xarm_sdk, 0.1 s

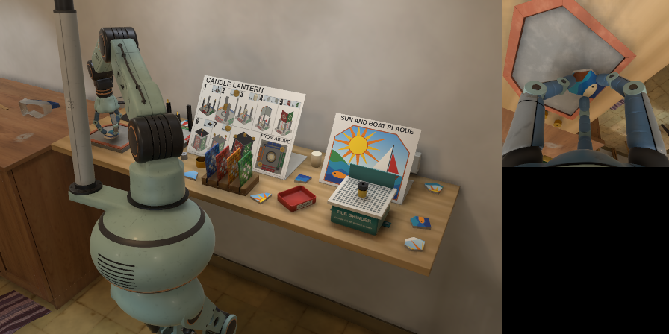R 367 519 61, 0 0 -100, -100 -2 0, 38, tips 0 -26 146, 25 13 147, -25 12 147. Base. Camera -883 -683 848, 78 37 -51, 42 -91 -2
arm.set_servo_cartesian([366.7, 519.5, 60.6, -179.8, 0.1, -88.6])
arm.set_gripper_position(227)
arm.move_thumb(0.0, -25.5, 146.4)
arm.move_index(24.7, 13.2, 147.1)
arm.move_middle(-24.5, 12.3, 147.0)
base.move(0.0, 0.0, 0.0)

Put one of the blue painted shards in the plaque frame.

arm.set_servo_cartesian([364.5, 519.0, 53.6, -179.8, 0.0, -88.0])
arm.set_gripper_position(139)
arm.move_thumb(0.0, -20.4, 144.4)
arm.move_index(15.3, 8.4, 143.3)
arm.move_middle(-14.3, 8.6, 143.3)
